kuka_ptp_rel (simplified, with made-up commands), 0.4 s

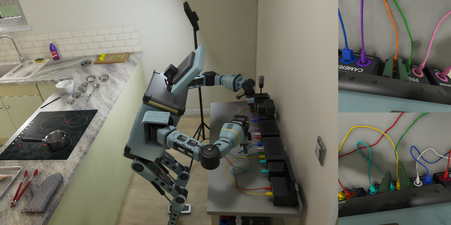R joints 110 39 -81 103 78 -91 63, 528 -177 94, 14 0 -99, 0 100 0, 20. L joints 103 44 -76 78 76 -86 32, 614 322 50, 12 0 -99, 1 100 0, 11. Torso joints 398. Base. Camera 410 -1521 1239, -18 83 -53, 98 13 -13

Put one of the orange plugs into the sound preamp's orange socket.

R: PTP_REL {A1 -0.02, A2 -0.13, A3 -0.03, A4 -0.30, A5 0.00, A6 0.03, A7 -0.16}
L: PTP_REL {A1 -0.17, A2 -0.69, A3 0.02, A4 -1.17, A5 -1.53, A6 1.70, A7 -0.26}
L: GRIP(0.0)
